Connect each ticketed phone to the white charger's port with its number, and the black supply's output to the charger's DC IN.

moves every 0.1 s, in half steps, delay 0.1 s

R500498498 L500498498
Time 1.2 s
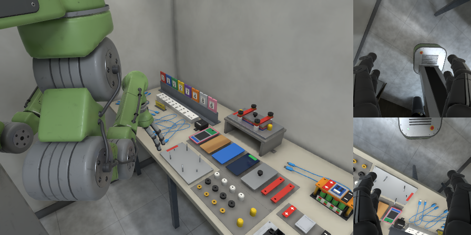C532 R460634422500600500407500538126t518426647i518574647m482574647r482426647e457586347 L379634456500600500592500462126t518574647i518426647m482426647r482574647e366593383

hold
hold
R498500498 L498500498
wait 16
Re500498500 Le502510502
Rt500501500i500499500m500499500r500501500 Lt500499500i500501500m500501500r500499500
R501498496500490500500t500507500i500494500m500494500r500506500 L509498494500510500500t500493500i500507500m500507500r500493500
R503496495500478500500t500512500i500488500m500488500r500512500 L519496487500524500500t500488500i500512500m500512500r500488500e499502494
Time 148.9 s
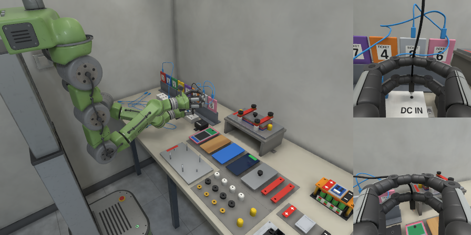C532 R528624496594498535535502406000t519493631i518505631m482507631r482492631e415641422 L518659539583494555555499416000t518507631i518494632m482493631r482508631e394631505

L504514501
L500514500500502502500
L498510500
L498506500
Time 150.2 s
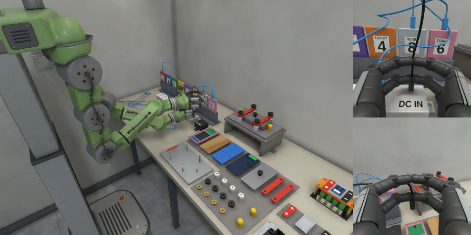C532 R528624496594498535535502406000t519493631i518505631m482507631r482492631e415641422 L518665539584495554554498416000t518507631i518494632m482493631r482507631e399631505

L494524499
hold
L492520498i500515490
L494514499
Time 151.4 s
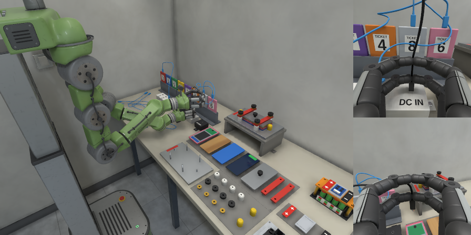C532 R528624496594498535535502406000t519493631i518505631m482507631r482492631e415641421 L518665539584495554554498416000t518507632i518494632m482492632r482507632e398631505

hold
hold
Li500514490
L496498499t500495495i500509492m500509493r500491493
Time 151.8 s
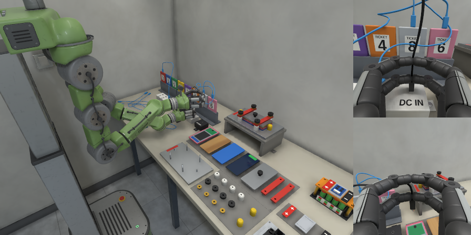C532 R528624497594498535535502406000t519493631i518505631m482507631r482492631e415641421 L518665539584495554554498416000t518507632i518494632m482492632r482507632e398631505

Lt500502498i500499497m500500497r500501497
L496500497t500507499i500491499m500493499r500507499
L493500494t500508500i500490500m500492500r500508500
L485502493m500492501
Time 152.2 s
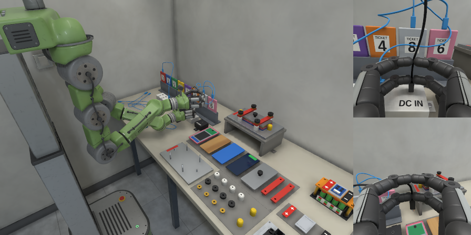C532 R528624496594498535535502406000t519493631i518505631m482507631r482492631e415641421 L518665539584494554554498416005t518511630i518491630m482490630r482510630e398631505

R499504504 L470498486i500496500m500497500
R500512512 L455494481500500502500i500499500r500501500
R500532531500496500500 L431484480497500505500
R502554549500492500500 L413472487494500509500
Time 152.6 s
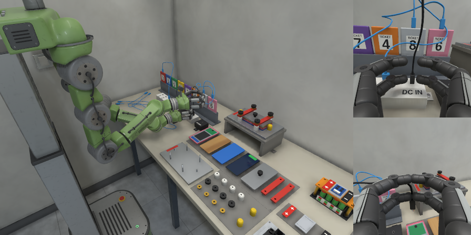C532 R528626498594498535535502406000t519493631i518505631m482507631r482492631e416641422 L511665536584496554554499416015t518516630i518485631m482485630r482515631e391633504

R505576568500488500500 L399462496491498513500
R504590580500486502500 L401456505491498513500
R505592575500484502500 L421462507492500511500
R505586556500484502500 L446472505494500507500
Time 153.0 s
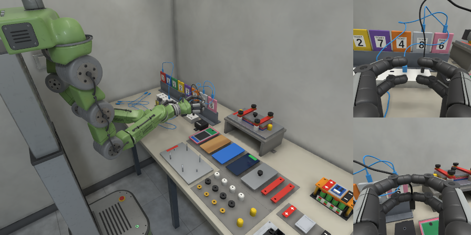C532 R529642513591498542542503410000t519493631i518505631m482507631r482492631e421641427 L492657535584507554555498416015t518516630i518485631m482485630r482515631e367634504

R505574534500484500500 L473486503
R505560515500484500500
R504542503500486502500
R502526498500490502500
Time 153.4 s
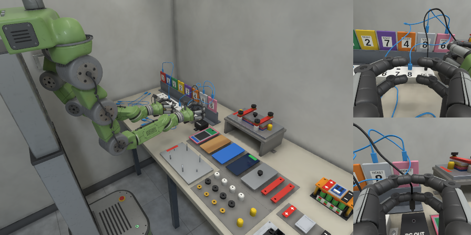C532 R531656519585498552552502415000t519493631i518505631m482507631r482492631e425640432 L487655536583510554555498416015t518516630i518485631m482485630r482515631e359632505

R500512498 L498498500
hold
hold
R498498500
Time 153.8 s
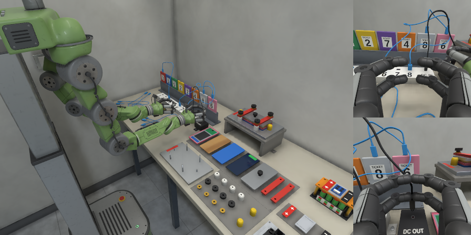C532 R531659519584499555555502416000t519493631i518505631m482507631r482492631e426640432 L487655536583510554555498416015t518516630i518485631m482485630r482515631e360632505

R498500500
R498504500498500502500
R498508502495500503500
R498512502493500505500
R498516502493500507500
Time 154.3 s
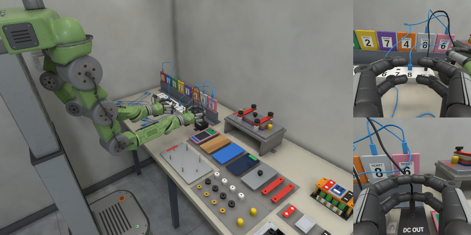C532 R531660519584501555555502416000t519493631i518505631m482507631r482492631e426640432 L487655536583510554555498416015t518516630i518485631m482485630r482515631e360632505

R498516500
R498512500
R500510498
R500506498
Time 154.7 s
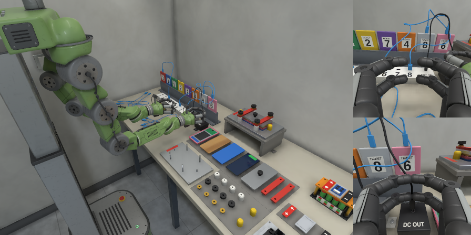C532 R531663520584505555555500416000t519493631i518505631m482507631r482492631e426640432 L487655536583510554555498416015t518516630i518485631m482485630r482515631e360632505

hold
hold
R496506499498500498500
R496512499
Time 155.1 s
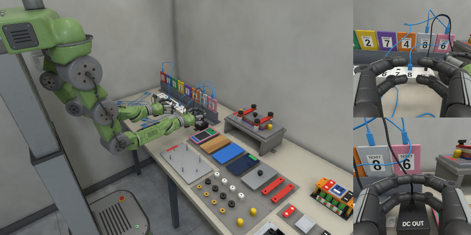C532 R531664520584505555555501416000t519493631i518505631m482507631r482492631e426640433 L487655536583510554555498416015t518516630i518485631m482485630r482515631e360632505

R496522497498500498500
R495528497
R495530497
R495530497 L500500500
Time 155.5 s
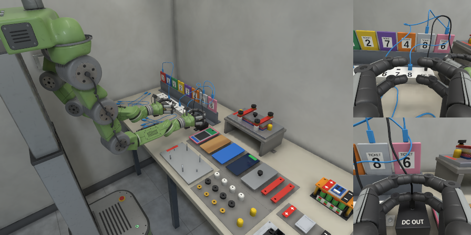C532 R531665520584503554554499416000t519493631i518505631m482507631r482492631e427640433 L487655536583510554555498416015t518516630i518485631m482485630r482515631e360632505

Rm500493496r500507496
Rt500505497i500492495m500492496r500508496
R496518499t500506497i500491494m500491495r500509495
R496512499i500490494
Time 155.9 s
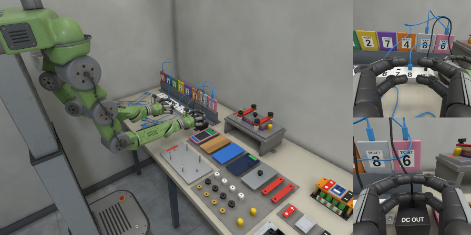C532 R531666520584503554554499416000t519493631i518505631m482507631r482492631e427640434 L487655536583510554555498416015t518516630i518485631m482485630r482515631e360632505

R498502500t500507496i500490493m500490494r500510494
R498492500i500489493m500489494r500511494
R498490500t500508495i500488492m500488493r500512493
hold
